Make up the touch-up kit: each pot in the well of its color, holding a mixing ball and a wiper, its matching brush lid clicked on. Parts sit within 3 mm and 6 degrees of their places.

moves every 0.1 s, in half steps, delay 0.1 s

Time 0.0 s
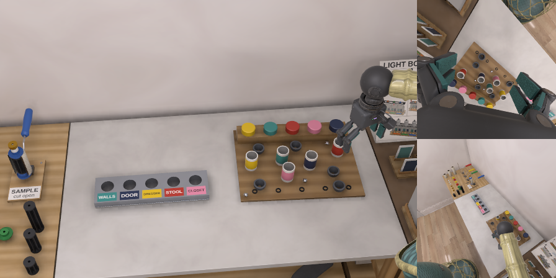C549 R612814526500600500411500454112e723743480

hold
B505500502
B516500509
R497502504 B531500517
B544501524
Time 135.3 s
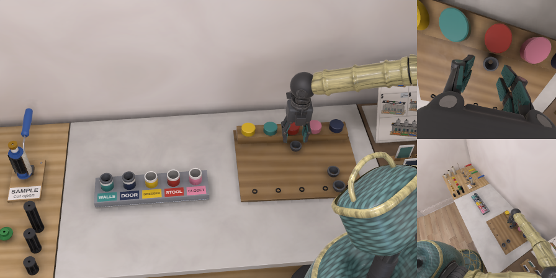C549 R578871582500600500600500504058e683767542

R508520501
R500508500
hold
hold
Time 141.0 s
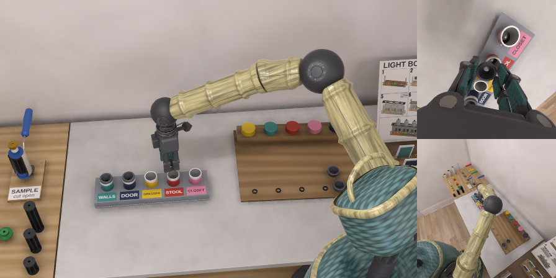C549 R463860542501600499521499402040e568750524

R448500483502518502500
R465498490500512502500
R483500495500506502500
R494500497500502500500
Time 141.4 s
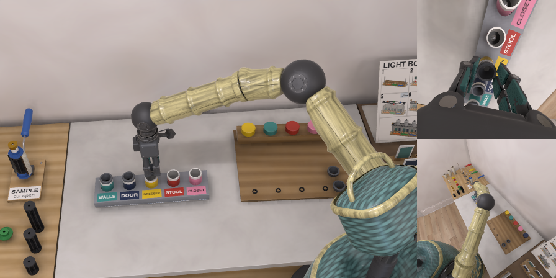C549 R453860539500600500509500400040e561753520

hold
hold
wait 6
R502500500
hold
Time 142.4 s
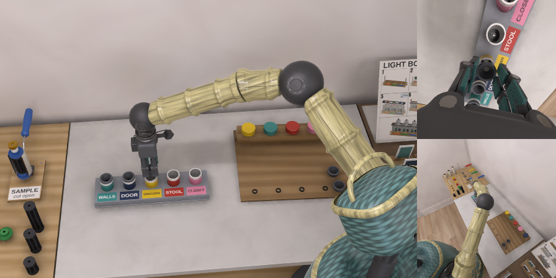C549 R453861539500600500508500400040e561753520

hold
hold
R500506500
R500516500
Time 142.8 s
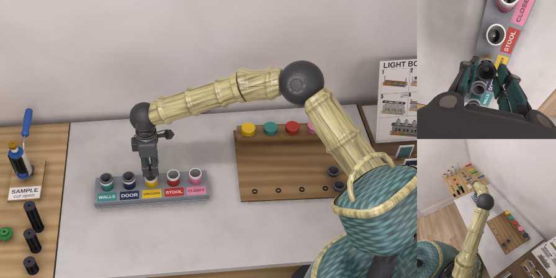C549 R453861539500600500508500400040e561753520

R498522500
R498522500
R500520500
R502518500
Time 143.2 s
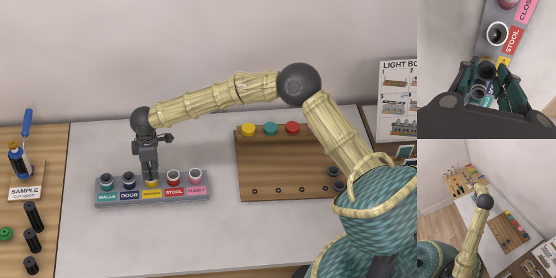C549 R453866539500600500508500400040e560755520

R502518500
R500516500
R500510500
hold
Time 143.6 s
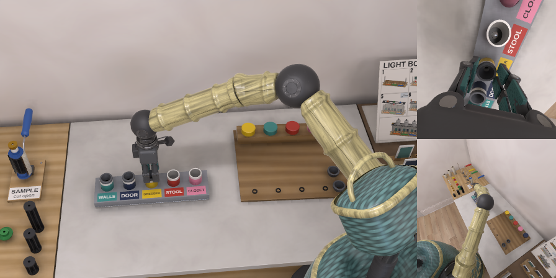C549 R453869539500600500508500400040e559756521

R500504500
hold
hold
hold
